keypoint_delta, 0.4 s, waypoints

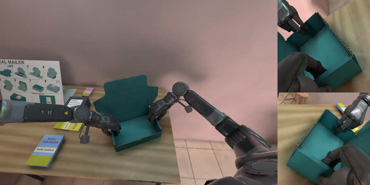R 101 560 375, -5 100 -1, -95 -5 -32, 7, tips 15 44 123, 24 66 125, 6 66 124, -10 43 55, -22 42 51. L -132 569 299, 0 100 1, -95 0 -31, 4, tips 15 -39 124, 24 -59 124, 6 -58 124, -10 -44 56, -22 -42 50. Base. Camera 612, 0 68 73, 100 0 0

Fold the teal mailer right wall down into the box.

R491506498519500505504502500t500493499i500505500m500505500r500499501l501499501 L500508499505501498496501495t502481493i499505498m499506498r500500501l501500501 B500500500
